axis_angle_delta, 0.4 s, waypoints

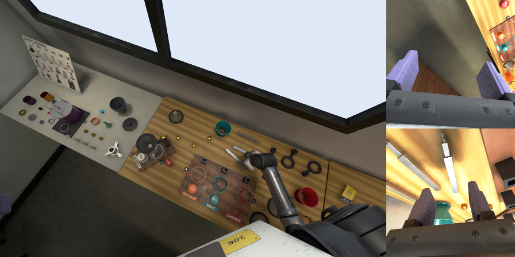R 246 -346 102, 25 12 -96, -42 91 0, 53. L 313 410 622, 0 0 -100, 0 -100 0, 94. Base. Head -20 69. Camera 213 -19 962, 34 -12 -93, -34 -94 0

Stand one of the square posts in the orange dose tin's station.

right position: 0.0 0.1 -4.5; rotation: -0.43 0.90 0.00 3.0; gripper: 4.2
left position: 0.0 0.0 0.0
base: 0.0 0.0 0.0
head: 0.1 0.0
